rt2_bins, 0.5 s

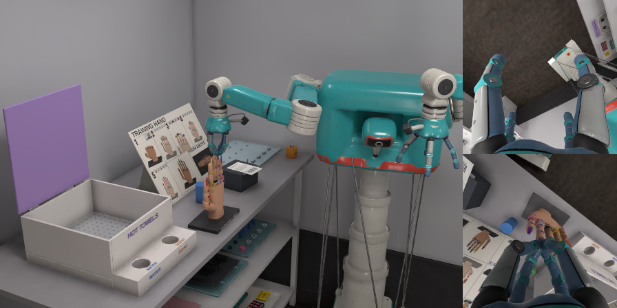R 312 -498 241, 0 -2 -100, 93 -36 0, 0, tips 0 -6 122, 6 0 123, 0 8 122, -3 0 121. L 489 147 348, 0 0 -100, 0 -100 0, 126, tips 0 73 123, 73 0 123, 0 -73 123, -73 0 123. Base. Camera 2011 64 921, -89 -27 -36, -29 96 0

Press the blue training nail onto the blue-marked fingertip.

0 128 129 127 128 128 128 227 128 106 139 157 128 148 128 157 147 102 128 146 128 128 128 128 128 128 0 128 128 128 128 128 128 128 128 128 128 128 128 128 128 128
